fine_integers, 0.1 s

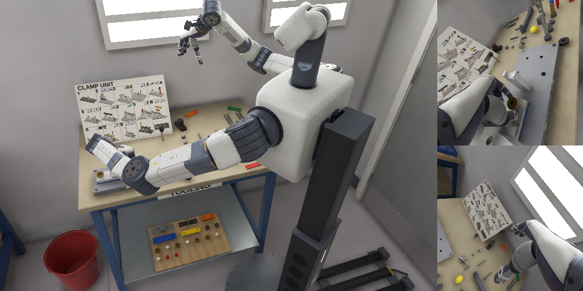R 592 -73 462, 0 0 -100, 100 0 0, 96, tips 15 -12 123, 21 106 124, 4 106 125, -13 107 122, -28 104 102. L 633 273 62, 0 -2 -100, -27 96 -2, 16, tips 16 -24 124, 15 -67 126, 7 -44 69, -10 -42 62, -22 -40 56. Base. Camera -319 777 1015, 51 -58 -63, -74 -67 2
59164,-7339,46160,-22216,-22212,1,9600,1494,-1202,12307,2111,10563,12425,395,10632,12533,-1254,10667,12163,-2808,10437,10222,63339,27305,6163,4237,-31063,306,1619,1574,-2443,12404,1486,-6679,12561,669,-4444,6944,-1010,-4194,6161,-2167,-4040,5596,0,0,0

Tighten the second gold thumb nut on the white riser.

59192,-7335,46167,-22215,-22212,2,9600,1492,-1200,12307,2112,10562,12425,393,10631,12533,-1256,10666,12164,-2809,10436,10223,63343,27306,6168,4236,-31064,308,0,1568,-3891,12108,1702,-5191,12218,659,-4457,6886,-1012,-4190,6165,-2096,-4049,5520,-3,-5,-1
